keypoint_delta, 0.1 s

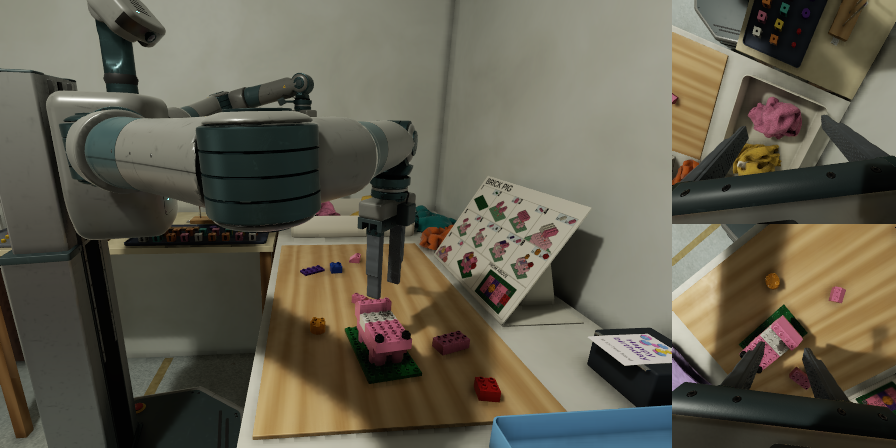R 95 295 619, 0 100 -1, 59 0 81, 66. L -126 137 1429, 0 100 0, -59 0 81, 128. Base. Camera 429, 0 28 96, 100 -2 0

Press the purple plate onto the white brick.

R466502571492500503508499503 L500500500500501500500500501 B500500500
